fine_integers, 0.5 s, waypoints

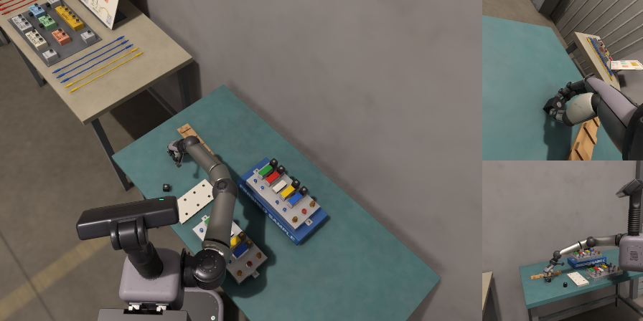R 638 33 877, -1 0 -100, 60 80 0, 18, tips 13 24 104, 21 54 105, 5 55 105, -8 34 53. Base. Camera -231 -223 2323, 51 -2 -86, 2 -100 4
63778,3278,87724,-9851,-29760,-29,1791,1265,2396,10378,2055,5435,10519,481,5458,10480,-817,3371,5257,0,0,0

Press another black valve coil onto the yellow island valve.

60196,292,93032,-7687,-30430,-53,329,1676,5518,8897,1755,3707,9857,415,3921,9708,-819,3386,5009,-4,-1,-2
